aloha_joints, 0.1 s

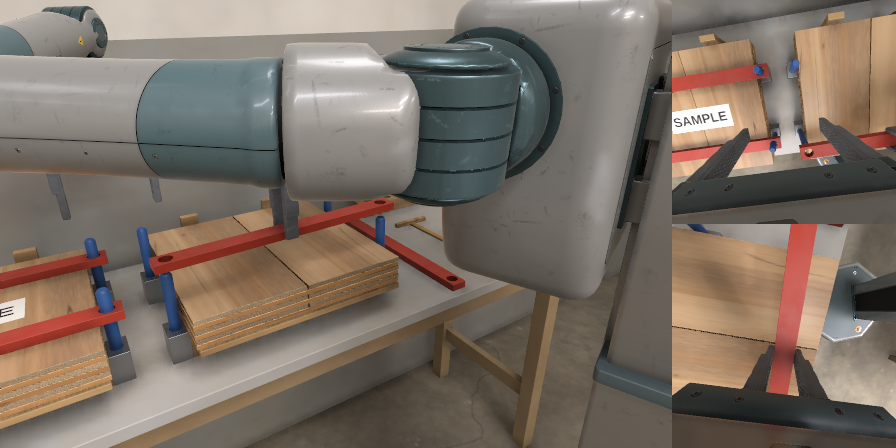R joints 85 14 -85 115 -93 96 31, 468 25 188, -1 0 -100, -94 34 0, 36. L joints 92 39 -82 92 -88 99 32, 653 238 266, 0 0 -100, -37 -93 0, 128. Torso joints 678. Base. Camera -85 579 524, 57 -72 -39, -79 -61 -2
[1.609, 0.679, -1.428, 1.604, -1.537, 1.735, 0.552, 1.00, 1.480, 0.243, -1.480, 2.001, -1.620, 1.674, 0.532, 0.28, 0.678, 0.000, 0.000, 0.000]

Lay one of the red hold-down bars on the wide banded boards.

[1.609, 0.679, -1.427, 1.605, -1.537, 1.735, 0.552, 1.00, 1.480, 0.233, -1.478, 1.995, -1.622, 1.672, 0.555, 0.00, 0.678, 0.000, 0.000, 0.001]
